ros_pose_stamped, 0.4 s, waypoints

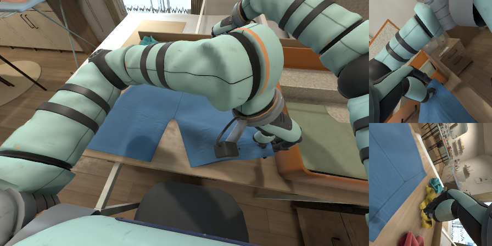R 693 -42 144, 35 -8 -94, 22 98 0, 0, tips 12 44 102, 18 46 106, 3 42 105. L 284 -136 161, 0 -10 -99, 1 99 -10, 0, tips 12 -40 101, 18 -50 105, 2 -49 104. Base. Head 9 49. Camera 171 11 420, 49 10 -87, 15 -99 -3
right_pose: {position: {x: 0.6931, y: -0.0417, z: 0.1438}, orientation: {x: 0.107, y: 0.978, z: -0.021, w: 0.179}}
right_gripper: {position: 0.0000}
right_thumb: {thumb_x: 0.0121, thumb_y: 0.0443, thumb_z: 0.1015}
right_index: {index_x: 0.0183, index_y: 0.0462, index_z: 0.1064}
right_middle: {middle_x: 0.0034, middle_y: 0.0424, middle_z: 0.1054}
left_pose: {position: {x: 0.2836, y: -0.1363, z: 0.1607}, orientation: {x: -0.007, y: -0.999, z: 0.050, w: 0.001}}
left_gripper: {position: 0.0000}
left_thumb: {thumb_x: 0.0120, thumb_y: -0.0398, thumb_z: 0.1012}
left_index: {index_x: 0.0178, index_y: -0.0501, index_z: 0.1050}
left_middle: {middle_x: 0.0018, middle_y: -0.0492, middle_z: 0.1040}
base: {forward: 0.0000, left: 0.0000, turn_left: 0.000}
head: {pan: 0.149, tilt: 0.850}

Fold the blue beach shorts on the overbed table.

right_pose: {position: {x: 0.6926, y: -0.0411, z: 0.1522}, orientation: {x: 0.107, y: 0.978, z: -0.023, w: 0.180}}
right_thumb: {thumb_x: 0.0131, thumb_y: 0.0403, thumb_z: 0.1025}
right_index: {index_x: 0.0186, index_y: 0.0432, index_z: 0.1057}
right_middle: {middle_x: 0.0035, middle_y: 0.0430, middle_z: 0.1046}
left_pose: {position: {x: 0.2850, y: -0.1327, z: 0.1697}, orientation: {x: -0.008, y: -0.999, z: 0.051, w: 0.001}}
left_thumb: {thumb_x: 0.0184, thumb_y: -0.0674, thumb_z: 0.0817}
left_index: {index_x: 0.0162, index_y: -0.0238, index_z: 0.0908}
left_middle: {middle_x: 0.0036, middle_y: -0.0378, middle_z: 0.0980}
base: {forward: 0.0004, left: -0.0002, turn_left: 0.001}
